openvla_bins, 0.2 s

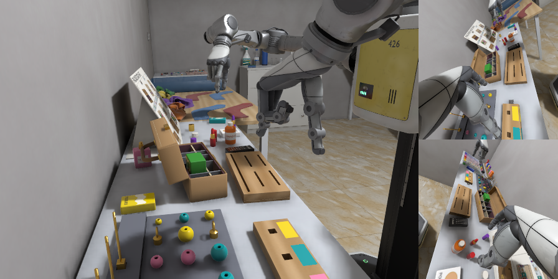R 43 -187 1052, 3 95 31, -36 30 -88, 45, tips 12 9 133, 17 93 135, 6 47 80, -11 44 71. L 130 -5 489, 3 95 30, 62 22 -75, 72, tips 9 10 133, 16 -110 135, 6 -47 81, -11 -43 71. Base. Camera 354, -3 -95 -31

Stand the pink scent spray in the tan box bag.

128 128 128 128 128 128 110 128 128 128 128 128 128 128 128 128 128 128 128 116 123 132 126 128 128 178 128 128 128 128 128 128 128 128 128 128 128 128 128 128 128
